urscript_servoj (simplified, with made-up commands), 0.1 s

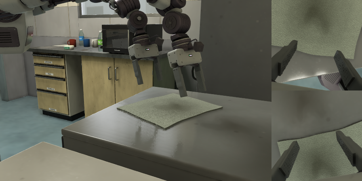R joints 104 26 -125 63 -73 3 11, 651 -367 935, 15 -32 -94, -90 -43 0, 86. L joints 106 -13 -121 69 -41 19 -65, 565 -181 938, 14 -31 -94, -92 -38 -1, 86. Torso joints 718. Camera 270 -1112 1153, 24 94 -25, 97 -25 -1
right: servoj([1.8093, 0.4567, -2.1804, 1.0945, -1.2824, 0.0574, 0.1917])
right: rq_move(44)
left: servoj([1.8543, -0.2283, -2.1202, 1.2110, -0.7225, 0.3250, -1.1329])
left: rq_move(43)
set_torso([0.718])

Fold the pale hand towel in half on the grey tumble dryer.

right: servoj([1.8095, 0.4582, -2.1794, 1.0979, -1.2822, 0.0558, 0.1936])
left: servoj([1.8376, -0.2255, -2.1114, 1.2011, -0.7219, 0.3031, -1.1024])
